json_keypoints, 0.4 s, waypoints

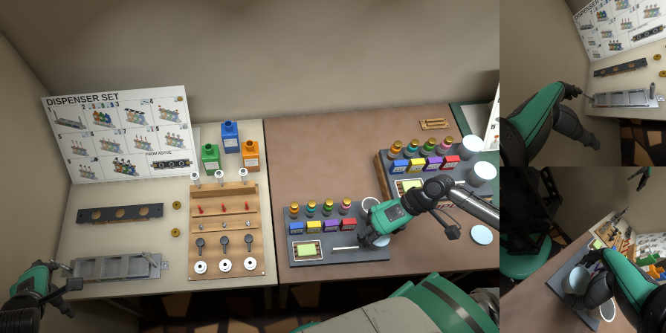R 246 -363 88, 0 0 -100, 26 96 0, 73, tips 16 3 124, 24 91 125, 7 91 125, -10 41 64, -21 39 58. L 533 357 241, 1 0 -100, -100 0 -1, 96, tips 15 12 123, 21 -106 124, 4 -106 125, -13 -107 122, -28 -104 102. Base. Camera 133 65 1056, 44 -24 -87, -55 -83 -6
{"right": {"points": [246.3, -362.9, 208.1, 233.5, -408.1, 88.2, 258.2, -318.2, 87.9], "thumb": [15.5, 2.5, 124.2], "index": [24.0, 90.8, 125.4], "middle": [6.7, 90.7, 125.5], "ring": [-9.8, 40.9, 63.9], "little": [-21.4, 39.5, 57.6]}, "left": {"points": [532.2, 357.6, 360.7, 475.2, 357.4, 240.3, 591.2, 357.3, 241.2], "thumb": [15.1, 12.0, 123.1], "index": [21.1, -105.7, 124.2], "middle": [4.0, -106.2, 125.3], "ring": [-12.5, -106.9, 121.5], "little": [-28.1, -104.4, 102.2]}, "base": [0.0, 0.0, 0.000]}

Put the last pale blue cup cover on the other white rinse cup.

{"right": {"points": [234.5, -383.9, 239.3, 218.0, -428.0, 119.5, 250.1, -340.2, 119.1], "thumb": [15.6, 2.6, 124.3], "index": [24.0, 91.0, 125.4], "middle": [6.6, 91.4, 125.5], "ring": [-9.8, 40.0, 65.5], "little": [-21.7, 39.6, 58.6]}}
